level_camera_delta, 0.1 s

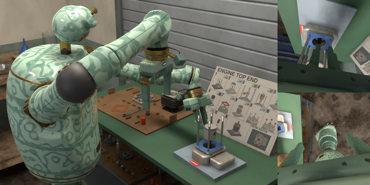R 42 416 975, 0 100 0, -54 0 -84, 110. L 246 694 1329, 23 91 -34, 82 0 57, 19. Base. Camera 833, -1 38 93, 100 3 0

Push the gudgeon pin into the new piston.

R500500499 L501500499498500499500 B500500500
